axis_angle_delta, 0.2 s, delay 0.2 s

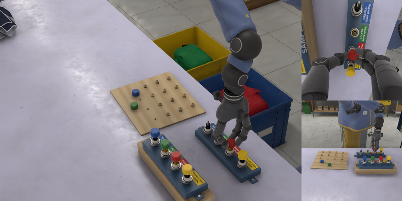R 661 -422 994, 0 1 -100, -81 59 0, 17, tips 0 -21 176, 15 19 178, -15 19 177. Base. Camera 1848 -162 2124, -71 -32 -62, -38 92 -4

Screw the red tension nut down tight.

position: -0.2 -0.1 0.0; rotation: 0.01 0.01 -1.00 45.7; gripper: 0.2; thumb: 0.0 1.8 -0.8; index: 0.0 -1.5 -0.5; middle: 0.0 -1.2 -0.4
base: 0.0 0.0 0.0
